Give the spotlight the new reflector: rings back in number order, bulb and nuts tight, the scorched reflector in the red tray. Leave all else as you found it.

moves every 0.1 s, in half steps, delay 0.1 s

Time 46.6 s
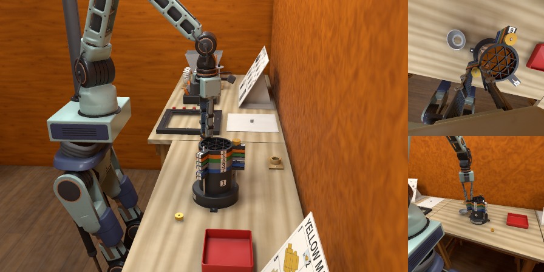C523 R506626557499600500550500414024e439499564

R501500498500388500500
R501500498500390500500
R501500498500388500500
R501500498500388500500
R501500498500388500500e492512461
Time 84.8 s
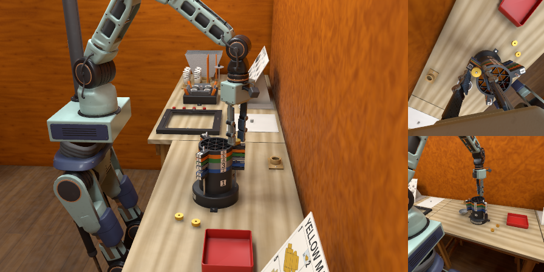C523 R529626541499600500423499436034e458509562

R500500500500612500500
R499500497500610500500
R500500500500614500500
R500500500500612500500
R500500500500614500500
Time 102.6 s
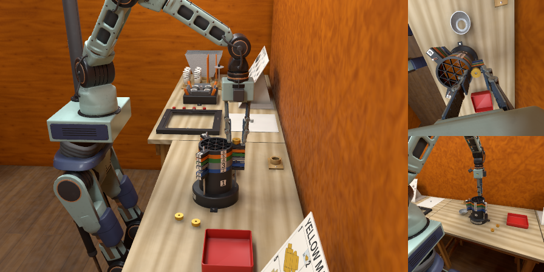C523 R529625541499600500599501489034e452513546

R500500500500618500500
R500500500500618500500
R500498500500616500500
R500500500500616500500
R500500500500616500500
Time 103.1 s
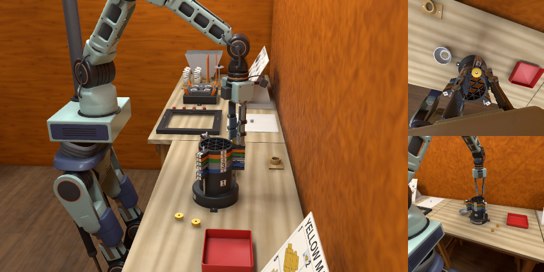C523 R529625541499600500536500407034e455510555

R500500500500616500500
R500500500500616500500
R500500500500616500500
R500500500499616502500e508498521
R500500500499616502500
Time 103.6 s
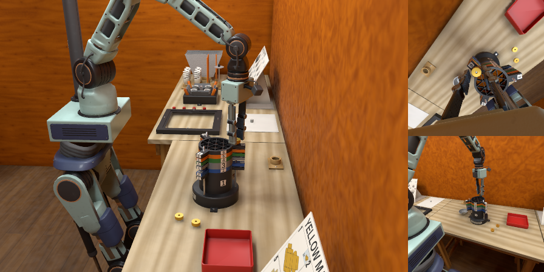C523 R529625541499600500434500425034e458509563

R498500499500600500480
R500500500500556500500
hold
hold
hold
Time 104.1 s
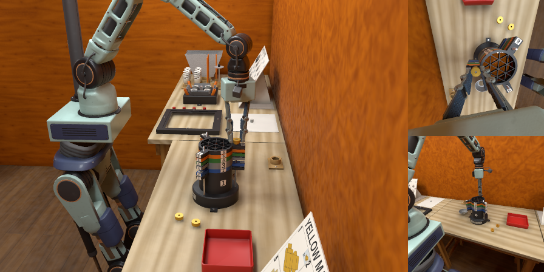C523 R529625541499600500401499483025e459509566

hold
R500500500500482500500
R500500500500438500500
R500500500500398500500
R500500500500386500500
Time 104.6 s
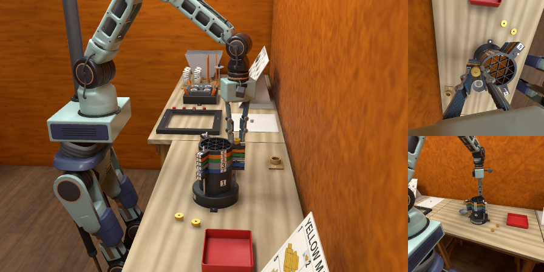C523 R529625541499600500407499463024e459509565

R500500500500384500500
R502500501500382500500
R502498501500382500500e487504465
R502498501500384500500
R504498502500382500500
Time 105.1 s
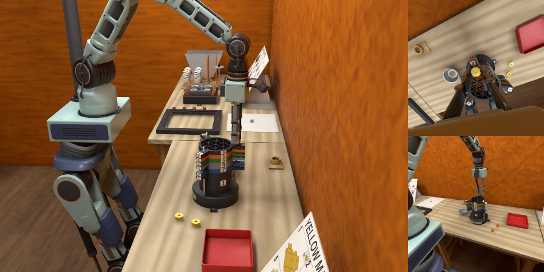C523 R529625541499600499489499401024e456509558

R503498504500382500500
R503496504502382501500
R503496504502384501500
R502496505503382499500
R502496505503384499500
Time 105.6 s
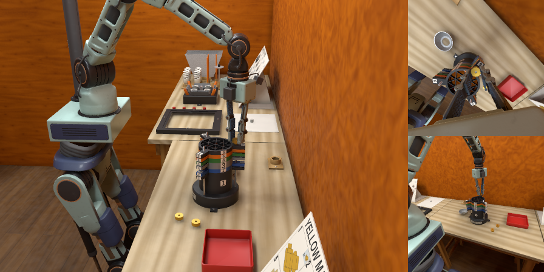C523 R529625540499600499583500444024e453511550

R502496505502384501500
R502494505502382501500e488518459
R500494504502382501500
R499494506502384501500
R500494504502402501500
